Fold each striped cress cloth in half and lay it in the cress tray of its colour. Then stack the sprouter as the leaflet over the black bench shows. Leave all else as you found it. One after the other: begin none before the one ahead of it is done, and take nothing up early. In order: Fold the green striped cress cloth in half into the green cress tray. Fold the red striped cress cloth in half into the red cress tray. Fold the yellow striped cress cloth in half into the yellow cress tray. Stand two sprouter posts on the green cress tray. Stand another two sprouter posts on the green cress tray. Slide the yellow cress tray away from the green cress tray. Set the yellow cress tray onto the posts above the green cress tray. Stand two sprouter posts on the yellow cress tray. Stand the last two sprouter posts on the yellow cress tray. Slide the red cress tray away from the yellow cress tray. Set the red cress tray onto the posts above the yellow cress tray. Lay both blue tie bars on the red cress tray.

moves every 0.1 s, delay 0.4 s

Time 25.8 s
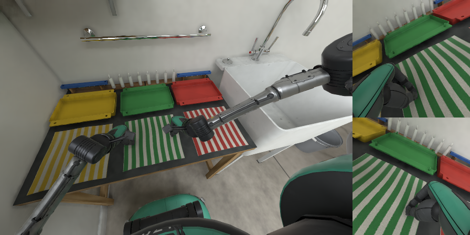C552 R504626323475597494477500597000t513543625i517550625m507543566r491540559l479539553e590528306 L460624312525597506523500403000t515460624i517452624m507457569r490460561l479460555e415600212 E486542

Rr500501499l500501499 Lm500499498l500499499
Rr500502499 Lr499499499l500499499
Lm500499499
Lm500499499r499499499
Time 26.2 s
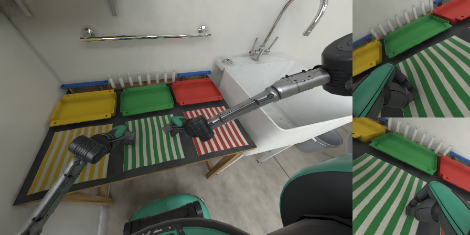C552 R504626323475597494477500597000t513543625i517550625m507544563r490541557l478541552e590528306 L460624312525597506523500403000t514460624i517452624m507457565r490460558l479460552e415600212 E486542

Lr500498499
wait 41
R501499501 L499499501
R501496501 L499496501
R500493501 L499492501
R500490500 L500490500t506468484
R500489500 L500489499
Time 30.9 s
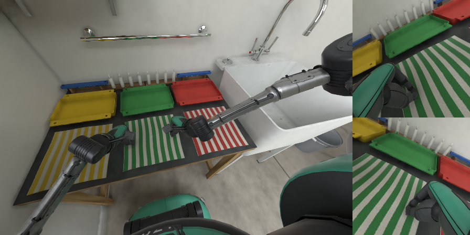C552 R504626323475597494477500597000t513543625i517550625m507545563r490543556l478542551e590528306 L460624312525597506523500403000t514460624i517452624m507455562r490457556l478458551e415600212 E486542

R500488499 L501488499
R500489500t504499499i500501500m500499503r500499503l501499502 L500488500t505472486i505524486m500500499r500499499l500499499
R500489500i500502500m500499506r500498506l501498505 L500489501t504480491i504516492m500499498r500499498l500499498
R500491500t503505497i502495498m500499507r500498506l501498505 L500491500t503489495i502507496m500499497
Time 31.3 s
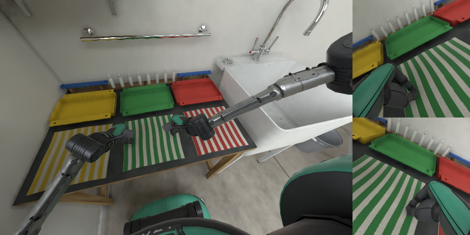C552 R504623323475597494477500597000t511544625i517550625m507545563r490543556l478542551e591526305 L459622312525597506523500403000t513459624i517452624m507455562r490457556l478458551e415600212 E486542

R500493500t501505498i501495499m500500502r500499501l500500501 L500493500t502498499i501499500m500499498r499499498l500499499
R500496500t501505498r500500499 L500496500t501499499m500501502r500501501l500501502
Rr500500499l500500499 Lm500502505r500502504l501502503
Lm500502506r500502505l501502504
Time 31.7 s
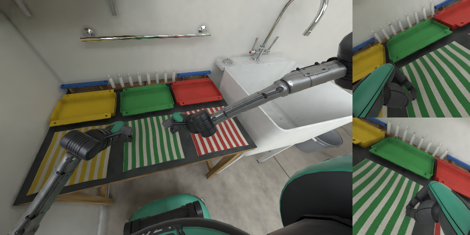C552 R504619323475597494477500597000t513541625i517552626m507544566r490542559l479541553e592523303 L459617312525597506523500403000t513459624i517451625m507455561r490456555l478458550e414600214 E486542

Ri501497499 L500499500m500501505l501501503
Lr500500502
R503494500t501500500i500502501m500500501r500500501l501500501 L500500500500500502500t500502500i500497501m500500502r500500502l501500502
R508483501t500477503i498524503m500500503r500500502l501500502 L498500499499500505500t500523504i498475504m500500504l501501502
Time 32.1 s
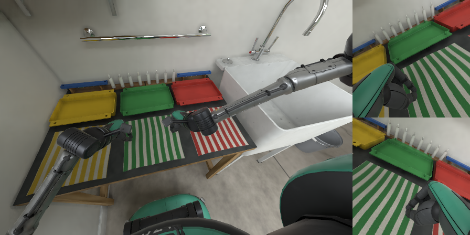C552 R504617323475597494477500597000t513541624i517551626m507544568r490541560l478540554e593522303 L459615312525597506523500403000t514460624i518448625m507455562r490457556l478458551e414600215 E486542

R512474503t499457501i498545500m500500505r500499505l500499504 L497500499498500507500t500543502i498456501m500500506r500500502l500501504
R514472503t501451498i499546498m500500505r500499505l500499504 L497500499498500508500t501548497i499456497m500500506r500500502l500501504
R511478502t501466495i499535494r500499503l500500502e514484485 L497500499498500507500t501532495i500470494r500500502l500501504
Rr500500501l500500501 Lr500500502l500500502
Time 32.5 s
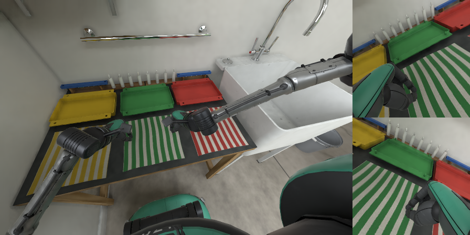C552 R505616323475597494477500597000t513541624i518552626m507544568r490541560l479540555e594522303 L459615312524597506523500403000t514461623i518448625m507456567r490458560l479459554e414600215 E486542

R501497500t501495499 Lt500504499r500500502
Li499494498
Lr500501501
Ri500504499 Lr500501501
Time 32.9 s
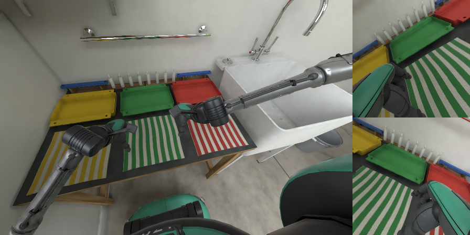C552 R510606324474596494477500597064t514492624i516599626m507544574r490540566l479539559e601516296 L458615312515599504523500403064t515509624i516403626m507456574r490458562l479461559e414599218 E486542

Rt500501500 Lt501499501i500499500
R502500501 L500500500r500501501
R507500504500502500500
R513500507500505499500
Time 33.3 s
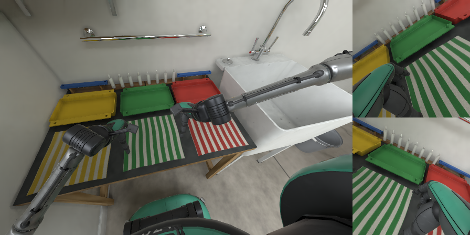C552 R510606324475597494477500597071t515487623i515602625m507544574r490540566l478539559e601515295 L457615312514599503523500403073t515513623i515395624m507456574r490459564l478461560e414599219 E486542

R520500509500507499500
R527500510500510499500
R533501511499512499500
R537503510498514499500
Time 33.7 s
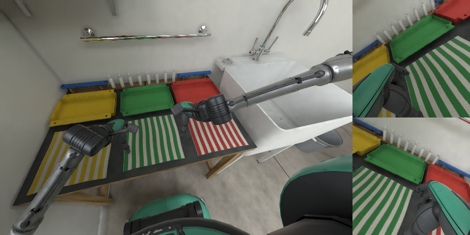C552 R511606325475597494478500598072t515488623i515606624m507544574r490540566l478539559e602515295 L457615312514599503523500403072t516512623i515394624m507456574r490460566l478461560e414599219 E486542

R541505509498515499500
R543506505497516499500
R543508502496516500500
R541510499496515500500
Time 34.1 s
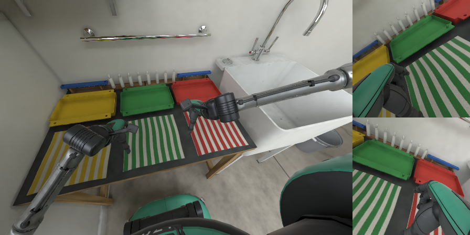C552 R521606329475597497491501600072t515488623i515606624m507544574r490540566l478539559e608517289 L457615312514599503523500403072t516512623i515394624m507456574r490460566l478461560e414599219 E486542

R538511496496514499500
R533512495497511499500
R527513495498508498500e512544464
R520513496500504497500e506548467
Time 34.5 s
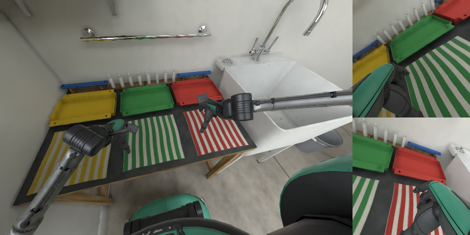C552 R538608331475597498513505599072t515488623i515606624m507544574r490540566l478539559e619524278 L457615312514599503523500403072t516512623i515394624m507456574r490460566l478461560e414599218 E486542

R512512497500500496500e500550471
R504513496500497495500e493554474
R494513496500495496500e485557479
R484511496501493497500e477558484
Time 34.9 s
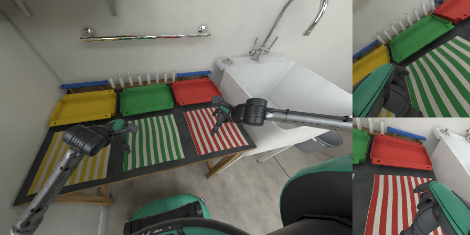C552 R552613329475597498528510595072t515488623i515606624m507544574r490540566l478539559e627541262 L457615312514599503523500403072t516512623i515394624m507456574r490460566l478461560e414599219 E486542

R475509497500492497500e472557490
R466506497500490498500e467553496
R460502497501488499500e463548500
R457498497501487500500e460543502
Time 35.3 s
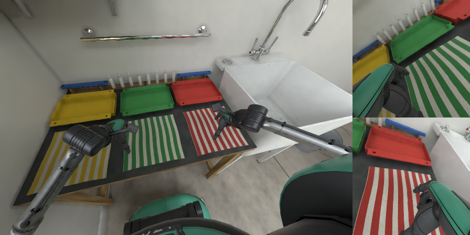C552 R554619328480598497526508596072t515488623i515606624m507544574r490540566l478539559e624562252 L457615312514599503523500403072t516512623i515394624m507456574r490460566l478461560e414599219 E486542

R455493498502487500500e459537506
R455489497502487500500e459530508
R456487496502487500500e461525509
R460485497503488500500e463520509
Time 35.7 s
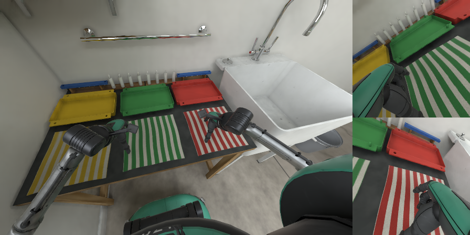C552 R542622326484599495512508599072t515488623i515606624m507544574r490540566l478539559e612584249 L457615312514599503523500403072t516512623i515394624m507456574r490460566l478461560e414599219 E486542

R464486497503489500500e467516509
R470486497503491500500e472512508
R476488497502492500500e478508506
R482490497502494500500e484505504
